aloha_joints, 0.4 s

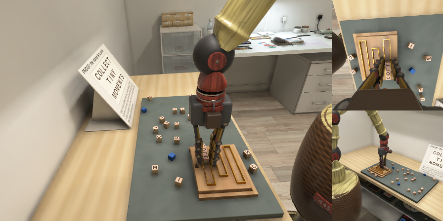R joints 23 8 36 104 0 32 -93, 465 -186 70, -1 0 -100, 94 -35 -1, 21. Torso joints 172. Camera 703 157 472, -30 -80 -53, -93 38 -5
[0.406, 0.138, 0.631, 1.811, 0.002, 0.563, -1.619, 0.16, 0.172]

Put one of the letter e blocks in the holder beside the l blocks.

[0.408, 0.117, 0.617, 1.818, 0.002, 0.593, -1.619, 0.17, 0.172]
